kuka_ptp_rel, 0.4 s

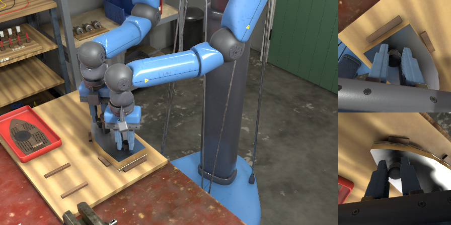R joints -7 -4 101 0 -97 -22, 411 -173 866, 0 0 -100, -49 87 0, 23. L joints -32 16 76 0 -93 -119, 468 -26 865, 0 0 -100, 49 -87 0, 23. Torso joints 784. Base. Camera 1129 570 1623, -67 -45 -59, -55 84 -1

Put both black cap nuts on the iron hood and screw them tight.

R: PTP_REL {A1 0.20, A2 0.08, A3 0.00, A4 0.02, A5 -0.14, A6 -2.20}
R: GRIP(38.4)
L: PTP_REL {A1 0.01, A2 -0.13, A3 0.36, A4 0.00, A5 -0.24, A6 2.18}
L: GRIP(38.0)
